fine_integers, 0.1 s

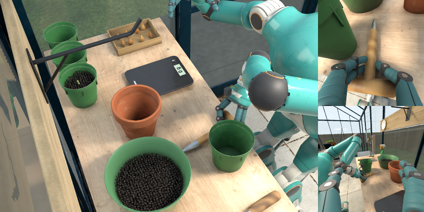R 359 -271 278, 31 95 -9, 95 -32 0, 126, tips 0 -75 146, 12 74 147, -12 74 147. L 387 22 19, 62 28 -73, 20 -96 -21, 16, tips 0 17 144, 12 -16 145, -12 -16 145. Camera 826 646 1004, -22 -61 -76, -92 39 -5
35899,-27149,27777,-15168,-10896,-13872,12610,0,-7488,14559,1152,7361,14675,-1151,7361,14675,38691,2218,1865,-26962,-1670,-9906,1582,0,1687,14401,1152,-1560,14520,-1152,-1650,14539

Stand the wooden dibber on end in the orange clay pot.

35915,-27126,27780,-15170,-10898,-13869,12610,0,-7487,14560,1152,7360,14675,-1151,7360,14675,38623,2317,1598,-26977,-1664,-9807,111,0,-714,13228,1151,326,13726,-1151,323,13760
